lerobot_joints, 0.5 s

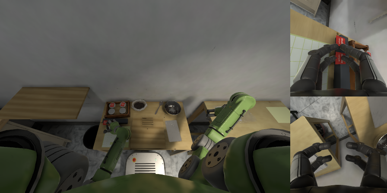R joints 46 -9 54 69 117 152 6, 367 -494 189, 0 0 -100, 43 90 0, 34, tips 18 -25 131, 18 25 131, -18 25 130, -18 -25 130. L joints -18 -35 24 88 100 82 27, 382 303 48, 46 67 -58, 79 -1 62, 2, tips 18 10 144, 18 -8 144, -18 -11 145, -18 15 146. Torso joints 772. Base. Head 0 55. Camera 104 -1 858, 57 0 -82, 0 -100 0
{"right_j1.pos": 46.1, "right_j2.pos": -8.8, "right_j3.pos": 53.6, "right_j4.pos": 69.5, "right_j5.pos": 117.0, "right_j6.pos": 151.7, "right_j7.pos": 6.3, "right_grip.pos": 27, "right_thumb_x.pos": 18.5, "right_thumb_y.pos": -25.0, "right_thumb_z.pos": 130.9, "right_index_x.pos": 18.4, "right_index_y.pos": 24.9, "right_index_z.pos": 130.8, "right_middle_x.pos": -18.4, "right_middle_y.pos": 25.0, "right_middle_z.pos": 130.4, "right_ring_x.pos": -18.4, "right_ring_y.pos": -25.3, "right_ring_z.pos": 130.4, "left_j1.pos": -18.1, "left_j2.pos": -35.1, "left_j3.pos": 23.6, "left_j4.pos": 88.4, "left_j5.pos": 100.3, "left_j6.pos": 81.5, "left_j7.pos": 27.5, "left_grip.pos": 2, "left_thumb_x.pos": 18.3, "left_thumb_y.pos": 10.1, "left_thumb_z.pos": 144.4, "left_index_x.pos": 18.4, "left_index_y.pos": -8.2, "left_index_z.pos": 143.9, "left_middle_x.pos": -18.4, "left_middle_y.pos": -11.2, "left_middle_z.pos": 145.0, "left_ring_x.pos": -18.4, "left_ring_y.pos": 15.2, "left_ring_z.pos": 146.2, "t1.pos": 772.4, "forward.pos": 0.0, "left.pos": 0.0, "turn_left.pos": 0.0, "pan.pos": -0.1, "tilt.pos": 55.0}

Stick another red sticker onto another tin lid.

{"right_j1.pos": 46.1, "right_j2.pos": -8.8, "right_j3.pos": 53.6, "right_j4.pos": 69.4, "right_j5.pos": 117.0, "right_j6.pos": 151.7, "right_j7.pos": 6.3, "right_grip.pos": 27, "right_thumb_x.pos": 18.5, "right_thumb_y.pos": -25.0, "right_thumb_z.pos": 130.9, "right_index_x.pos": 18.4, "right_index_y.pos": 25.2, "right_index_z.pos": 130.9, "right_middle_x.pos": -18.4, "right_middle_y.pos": 25.2, "right_middle_z.pos": 130.5, "right_ring_x.pos": -18.4, "right_ring_y.pos": -25.5, "right_ring_z.pos": 130.5, "left_j1.pos": -18.4, "left_j2.pos": -37.5, "left_j3.pos": 25.7, "left_j4.pos": 91.7, "left_j5.pos": 100.4, "left_j6.pos": 84.0, "left_j7.pos": 23.9, "left_grip.pos": 1, "left_thumb_x.pos": 18.3, "left_thumb_y.pos": 9.9, "left_thumb_z.pos": 144.4, "left_index_x.pos": 18.4, "left_index_y.pos": -7.9, "left_index_z.pos": 143.8, "left_middle_x.pos": -18.4, "left_middle_y.pos": -8.1, "left_middle_z.pos": 143.7, "left_ring_x.pos": -18.4, "left_ring_y.pos": 8.6, "left_ring_z.pos": 144.0, "t1.pos": 772.3, "forward.pos": 0.0, "left.pos": 0.0, "turn_left.pos": 0.0, "pan.pos": -0.1, "tilt.pos": 54.9}
